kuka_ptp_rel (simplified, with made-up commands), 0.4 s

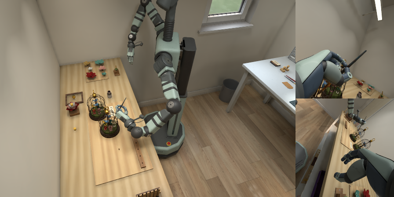R joints 145 34 5 137 -10 -15 -100, 328 -130 156, 0 7 -100, 5 100 7, 37, tips 13 15 104, 20 64 105, 5 65 105, -8 34 55. L joints 125 114 18 81 -63 -70 -5, 317 450 227, 22 -98 -3, -87 -18 -46, 0, tips 15 -30 90, 16 -45 92, 5 -38 54, -8 -36 48. Torso joints 791. Base. Camera 124 1242 1113, 2 -70 -71, -100 -7 4

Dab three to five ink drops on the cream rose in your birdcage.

R: GRIP(37.0)
L: PTP_REL {A1 -1.64, A2 -0.18, A3 1.00, A4 0.67, A5 -0.71, A6 0.46, A7 0.30}
